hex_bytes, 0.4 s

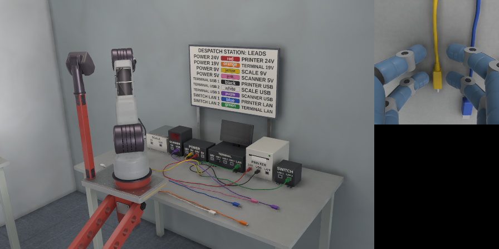R -344 839 1938, 1 100 0, -63 0 -77, 22, tips 18 -19 146, 18 19 146, -18 19 146, -18 -18 147. Base. Camera 1661, -1 31 95, 100 4 0

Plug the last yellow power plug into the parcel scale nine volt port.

802802855800800800D4E8007F280E80082981C80084581F8007A3819800800800
